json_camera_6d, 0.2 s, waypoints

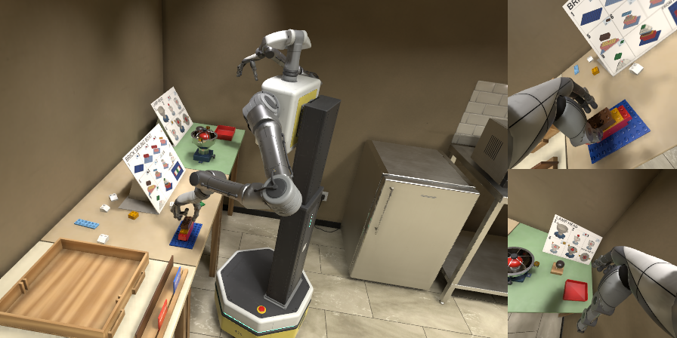R -40 -557 1995, -11 87 48, -87 -32 38, 104, tips 9 -10 133, 25 112 135, 7 113 135, -11 113 131. L -275 198 1360, -11 87 48, 99 15 -6, 41, tips 14 -22 134, 26 -79 136, 6 -79 135, -11 -44 70. Base. Camera 951, 11 -87 -48
{"right": {"position": [-0.040, -0.557, 1.995], "rotation": [-0.485, 0.374, -0.791, -0.867, -0.320, 0.381], "gripper": 0.104, "thumb": [0.009, -0.010, 0.133], "index": [0.025, 0.112, 0.135], "middle": [0.007, 0.113, 0.135], "ring": [-0.011, 0.113, 0.131]}, "left": {"position": [-0.275, 0.198, 1.360], "rotation": [0.127, -0.467, 0.875, 0.986, 0.154, -0.061], "gripper": 0.041, "thumb": [0.014, -0.022, 0.134], "index": [0.026, -0.079, 0.136], "middle": [0.006, -0.079, 0.135], "ring": [-0.011, -0.044, 0.070]}, "base": [0.000, 0.000, 0.000]}

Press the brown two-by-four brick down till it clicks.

{"right": {"position": [-0.041, -0.557, 1.995], "rotation": [-0.485, 0.374, -0.790, -0.867, -0.321, 0.381], "gripper": 0.104, "thumb": [0.009, -0.010, 0.133], "index": [0.025, 0.112, 0.135], "middle": [0.007, 0.113, 0.135], "ring": [-0.011, 0.113, 0.131]}, "left": {"position": [-0.276, 0.198, 1.360], "rotation": [0.127, -0.468, 0.874, 0.985, 0.163, -0.056], "gripper": 0.031, "thumb": [0.015, -0.028, 0.134], "index": [0.026, -0.072, 0.136], "middle": [0.007, -0.073, 0.135], "ring": [-0.011, -0.043, 0.071]}, "base": [0.000, 0.000, 0.000]}
